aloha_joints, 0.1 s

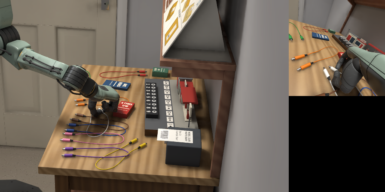R joints 38 -1 88 46 -81 -71, 469 -101 0, 2 22 -98, 86 50 13, 0, tips 22 41 128, 25 65 130, 8 53 80, -13 49 71. Torso joints 755. Camera 402 -1720 866, 12 89 -44, 99 -11 5
[0.671, -0.016, 1.528, 0.795, -1.408, -1.243, 0.00, 0.022, 0.041, 0.128, 0.025, 0.065, 0.130, 0.008, 0.053, 0.080, -0.013, 0.049, 0.071, 0.755]

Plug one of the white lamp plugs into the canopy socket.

[0.676, -0.019, 1.577, 0.791, -1.443, -1.214, 0.00, 0.023, 0.045, 0.128, 0.026, 0.062, 0.129, 0.008, 0.053, 0.080, -0.013, 0.050, 0.071, 0.755]
